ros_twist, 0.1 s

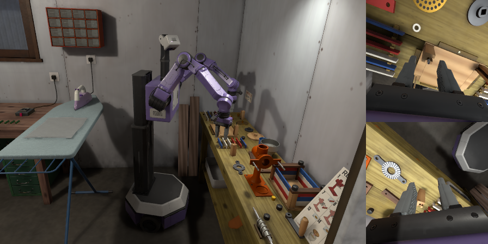R 466 -316 160, 0 0 -100, -91 42 0, 44. L 524 255 137, 0 1 -100, 43 -90 -1, 44. Base. Camera 436 -1617 760, -14 92 -38, 99 17 4

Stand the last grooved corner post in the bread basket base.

right_twist: {linear: {x: 0.000, y: 0.000, z: 0.000}, angular: {x: 0.00, y: 0.00, z: 0.00}}
right_gripper: {position: 0.044}
left_twist: {linear: {x: 0.014, y: 0.022, z: 0.026}, angular: {x: -0.02, y: 0.05, z: 0.70}}
left_gripper: {position: 0.048}
cmd_vel: {linear: {x: 0.000, y: 0.000}, angular: {z: 0.00}}
